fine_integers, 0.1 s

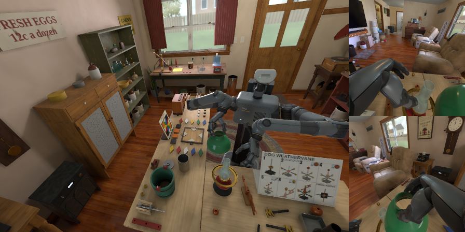R 527 -155 428, 49 44 -75, 66 -75 0, 50, tips 17 12 124, 26 79 125, 6 78 125, -14 43 57. L 573 -4 331, 38 -55 -74, -81 -58 1, 63, tips 17 -7 124, 27 -87 125, 6 -87 125, -13 -41 66. Base. Camera 1200 1 1074, -66 -46 -59, -50 86 -11
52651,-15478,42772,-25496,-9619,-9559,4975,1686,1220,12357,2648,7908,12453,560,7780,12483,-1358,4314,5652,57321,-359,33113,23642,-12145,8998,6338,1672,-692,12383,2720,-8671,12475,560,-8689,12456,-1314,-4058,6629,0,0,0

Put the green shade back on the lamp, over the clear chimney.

55733,-12196,43328,-25475,-9625,-9661,3491,2023,3726,11952,2556,6592,12264,560,6623,12219,-1350,4323,5654,55337,4338,33183,23513,-12102,9149,6396,1698,-679,12379,2769,-8735,12472,560,-8712,12458,-1336,-4071,6578,-3,0,0
